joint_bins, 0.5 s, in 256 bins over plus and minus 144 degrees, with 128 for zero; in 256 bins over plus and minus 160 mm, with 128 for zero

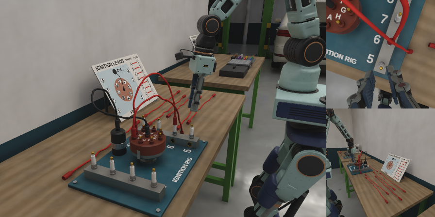R joints -33 15 1 126 0 31 1, 370 236 1005, 12 9 -99, 56 -83 0, 25. Torso joints 417. Base. Camera 98 1087 1328, 39 -85 -36, -91 -42 0

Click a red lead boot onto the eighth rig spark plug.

153 136 140 126 134 125 74 46 128 128 128 128
